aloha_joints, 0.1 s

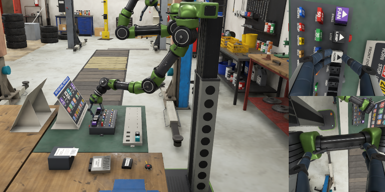R joints 0 79 130 0 111 0, 258 -224 1500, 0 0 -100, 100 0 0, 126, tips 0 -75 146, 12 74 147, -12 74 147. L joints -27 27 62 -32 -60 -147, 636 18 861, 0 21 -98, 100 2 0, 22, tips 0 20 144, 12 -19 147, -12 -20 146. Torso joints 701. Base. Camera 358 1816 1647, -3 -94 -33, -100 2 2
[-0.479, 0.464, 1.087, -0.551, -1.042, -2.557, 0.18, 0.000, 0.020, 0.144, 0.012, -0.019, 0.147, -0.012, -0.020, 0.146, 0.007, 1.373, 2.274, 0.005, 1.940, -0.004, 1.00, 0.000, -0.075, 0.146, 0.012, 0.074, 0.147, -0.012, 0.074, 0.147, 0.701, 0.000, 0.000, 0.000]

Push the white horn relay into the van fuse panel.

[-0.479, 0.463, 1.096, -0.549, -1.048, -2.562, 0.18, 0.000, 0.021, 0.144, 0.012, -0.020, 0.147, -0.012, -0.021, 0.146, 0.007, 1.371, 2.274, 0.005, 1.941, -0.003, 1.00, 0.000, -0.075, 0.146, 0.012, 0.074, 0.147, -0.012, 0.074, 0.147, 0.702, 0.000, 0.000, 0.000]
